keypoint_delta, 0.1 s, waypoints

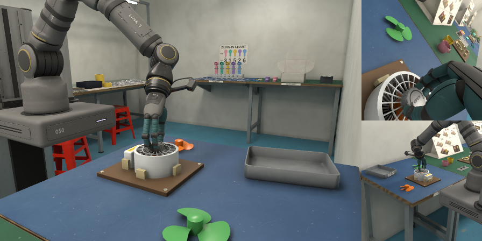R -59 187 585, 0 100 0, -26 0 -96, 28, tips 16 20 104, 19 60 105, 4 60 105. Base. Camera 1064, 0 23 97, 100 1 0

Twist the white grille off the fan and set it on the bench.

R500500500472499484530500518t497520494i499489497m500492497
